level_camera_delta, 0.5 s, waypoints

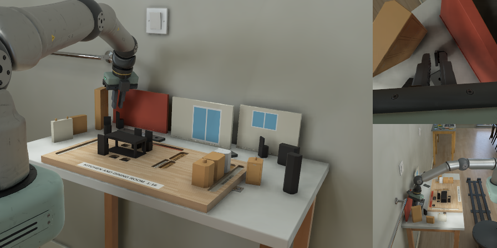R -234 271 1268, -18 94 29, 85 0 53, 13. Base. Camera 360, 1 25 97, 100 -5 0

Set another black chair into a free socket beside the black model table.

R502537501
